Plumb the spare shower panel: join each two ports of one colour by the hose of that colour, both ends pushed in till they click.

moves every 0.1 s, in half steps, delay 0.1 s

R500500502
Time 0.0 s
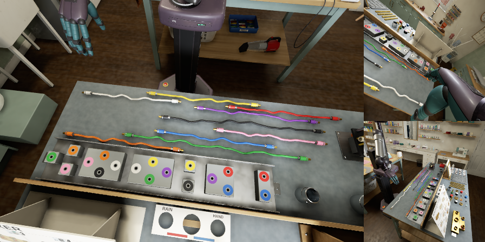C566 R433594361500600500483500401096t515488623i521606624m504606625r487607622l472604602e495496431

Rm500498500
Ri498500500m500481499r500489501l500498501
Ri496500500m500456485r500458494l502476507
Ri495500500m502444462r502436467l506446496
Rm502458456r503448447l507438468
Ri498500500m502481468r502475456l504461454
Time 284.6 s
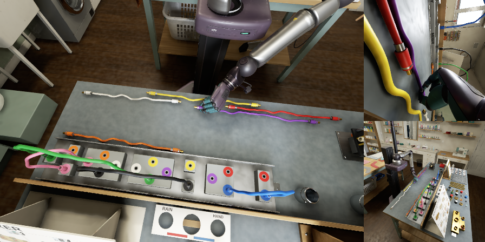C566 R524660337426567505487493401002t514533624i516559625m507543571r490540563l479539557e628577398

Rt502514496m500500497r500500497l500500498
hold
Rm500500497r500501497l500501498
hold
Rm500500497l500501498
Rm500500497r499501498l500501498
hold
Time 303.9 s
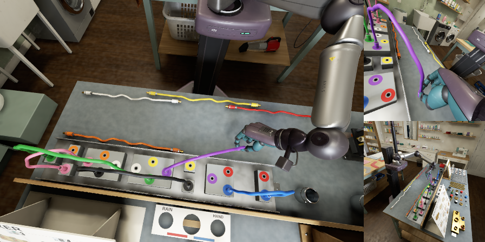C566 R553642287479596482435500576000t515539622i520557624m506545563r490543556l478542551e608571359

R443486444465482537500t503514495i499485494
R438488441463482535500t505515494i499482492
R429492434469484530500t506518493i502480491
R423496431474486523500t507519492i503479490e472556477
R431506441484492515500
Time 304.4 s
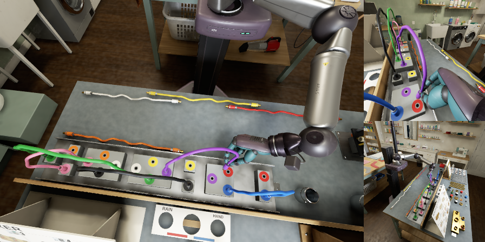C566 R540639273460580455425500566000t510541622i516556624m507545563r490543556l478542551e609582361

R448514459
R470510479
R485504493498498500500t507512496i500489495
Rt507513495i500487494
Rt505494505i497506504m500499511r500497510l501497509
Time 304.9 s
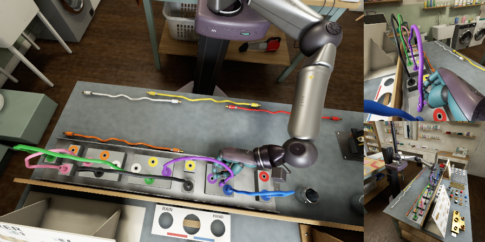C566 R530641263457574448423499564000t510547620i519548622m507545563r490543556l478542551e603588356

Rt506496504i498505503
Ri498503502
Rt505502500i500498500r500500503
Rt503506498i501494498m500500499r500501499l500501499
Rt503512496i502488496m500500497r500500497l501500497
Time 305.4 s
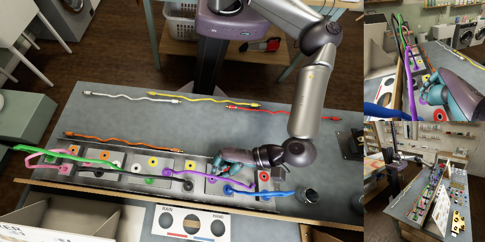C566 R530641263457574448423500563000t513541624i517553626m507544574r490540566l479539560e603588356

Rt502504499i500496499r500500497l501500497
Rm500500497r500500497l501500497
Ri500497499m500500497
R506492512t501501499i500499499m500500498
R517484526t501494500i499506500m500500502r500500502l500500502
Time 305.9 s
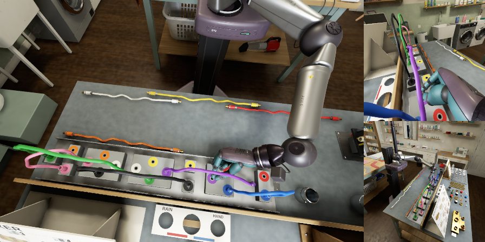C566 R530641263457574448423500563000t514542624i517553626m507544569r490540562l479539556e603588356

R532472546t501487500i498512500m500500505r500499503l500500503
R542464565t501487500i498513500m500500505
R547460583i499509500m500500502r500500502l500500502
R544460592m500500501r500500502
R540464595e557480589
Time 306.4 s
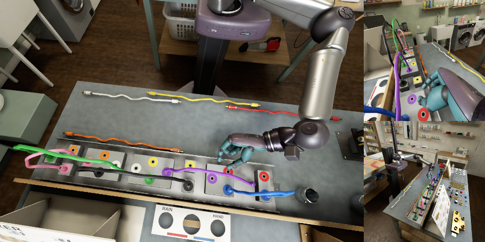C566 R538634275458574448422500563011t514528624i515566625m507544574r490540565l479539559e612584366

R536466592r500500501e550484587
R532472577
R523478561
R514486538
hold
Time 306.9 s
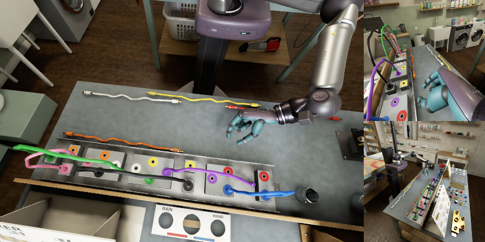C566 R545628292458574448422500563012t515528624i515566625m507544574r490540566l479539559e623580383

hold
hold
R514506483503506497500t500501500i500499500
R531514462506512493500t501503499i501497499
R549522437509518486500t501511498i501489497m500500498r500501498l500500498
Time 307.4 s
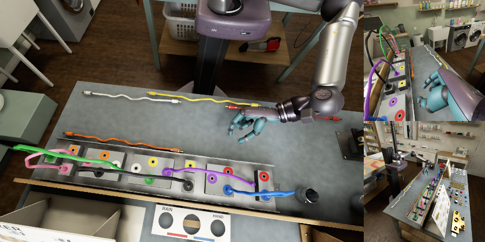C566 R547628292457575449424500565012t515528624i515566625m507544574r490540566l479539559e623579384

R560526426507522477500t500503499i500496499m499500500r500501500l501500500
R563526422499520469500t501510497i501490497m500500498r500501498l500500499
R563528424488516462500t500496502i499505502m500500501r500500501l500500501
R559536423482512461500t500504499i500497499m500500499r500500499l500500499
R550542423482510463500t499493502i499508502m500500502r500500501l500500501
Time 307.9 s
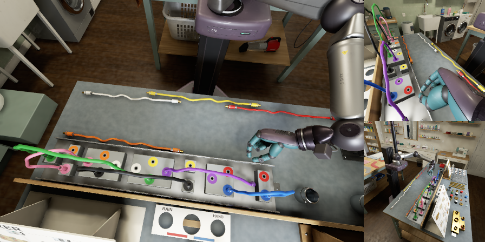C566 R560635276466582455435514575001t516535623i516559624m506544573r490540565l478539559e614575367

R531548435486508472500m500500501r500500501
R511546453492504482500e462518459
R500532475496502491500e477522476
hold
hold
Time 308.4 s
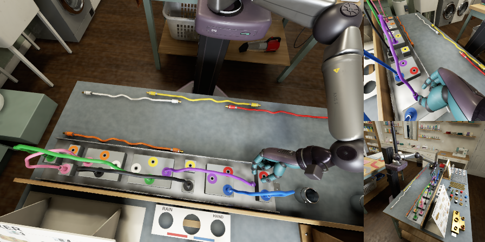C566 R566644264476583450442529576009t515530624i515564625m507544574r490540566l478539559e605576356

hold
R490518490503498495500t500499500i499502500
R483536478508498492500
R480548471
R483542476
R491526486
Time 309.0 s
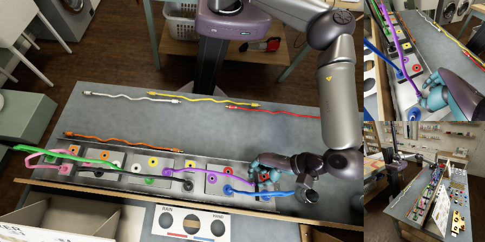C566 R564649261480586453442529577010t515529624i515566625m507544574r490540566l478539559e600579351

R497510495
hold
hold
Rt500503501i500497501
hold
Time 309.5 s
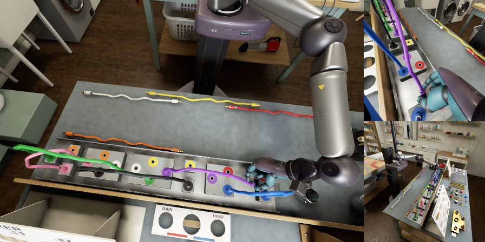C566 R563653259480586453442529577010t515529624i515566625m507544574r490540566l478539559e597581349

Rt500504500i501496500
Rt500505500i501493500
Rt500505500i501494500
Rt500501500i500498500
Rt501511496i502488495m500500499r500500499l501500499
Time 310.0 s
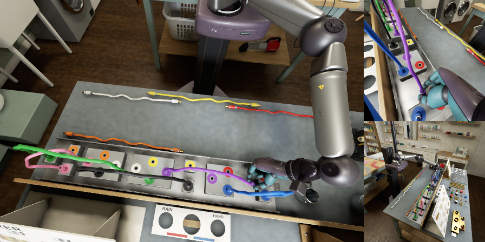C566 R563653259480586453442529576004t515533625i516561627m507544574r490540566l478539559e597581349

Rt502523491i504478490m500500497r500500497l501500497
Rt504531486i506471485
Rm500500497r500500497
Ri504471486m500500497r500500497l501501497
Rm500500497
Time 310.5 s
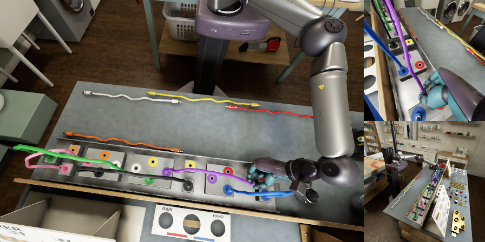C566 R563653259480586453442529576001t514535624i516558625m507544571r490540563l479539557e597581349

Rm500500497r500500497
Rm500500497r500500497l500500498
hold
Rm500500497r500501497l500500498
hold
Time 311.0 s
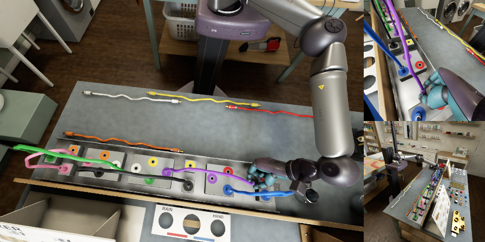C566 R563653259480586453442529576001t514536624i516559625m507544567r490540559l479540553e597581349

Rm500500497l500501499
R497494503
R491476504t505528487i505472486m500501498r499501499l500501499
R484456507502498502500
R480438514504496511500
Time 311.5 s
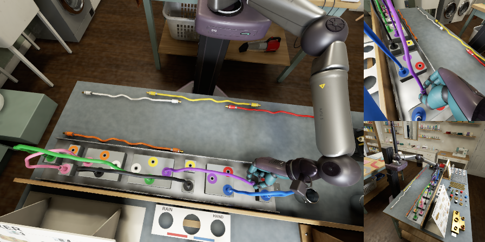C566 R563651259480586453442529576001t514536624i516559625m507545563r490542557l478541551e597580349

R477430521508494520500t505527488i505473487r500502499l500501500
R465440529510492529500
R448456531513492534500e520520521
R436474530512490536500
R428486527510490537500
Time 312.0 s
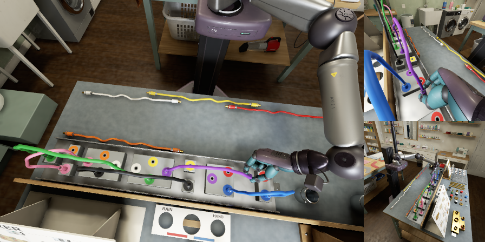C566 R555639264468584457435513574001t515536624i516559625m507545563r490543556l478542551e602577352

R424494517501486533500
R418498510489484528500
R416500499483482521500
R419502494484484517500
R431508486
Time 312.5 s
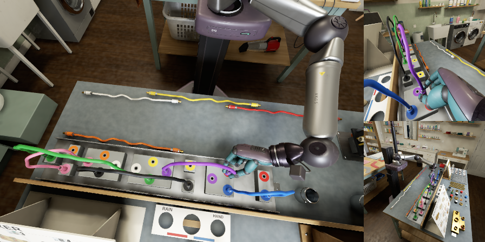C566 R538638265456574450425500567001t515536624i516559625m507545563r490543556l478542551e606586358

R446514484495496505500
R468510488
R484506496
hold
Rt506526488
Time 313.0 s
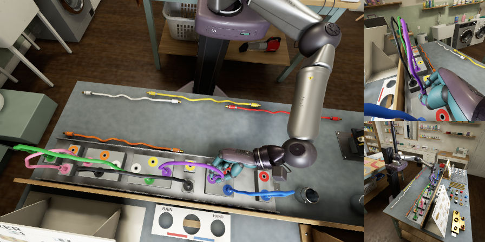C566 R529640262455571446423500564001t515536624i516559625m507545563r490543556l478542551e603589356

hold
hold
R498506502
R497512503t503524490i504477490
R497516503t501516495i502485495e496518501
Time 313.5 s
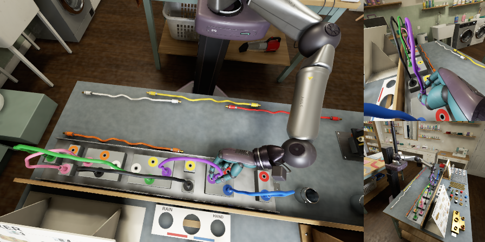C566 R529641262455571446424500564001t517535624i516558625m507545563r490543556l478542551e603589356

R498512502t501512496i502488496
R498510502
R498510502i502488496
R497510503
R500506502
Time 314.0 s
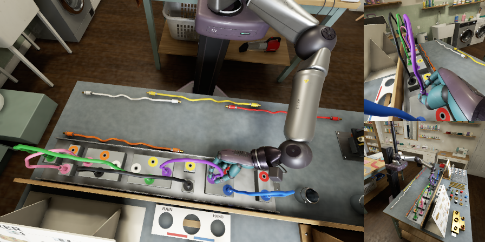C566 R529644262455571446424500564002t516535624i516559626m507545563r490543556l478542551e603592356

hold
R500502502t501514496i502486495
Rt501516495i502483494
Rt502519493i503481492
Rt502522492i504478491
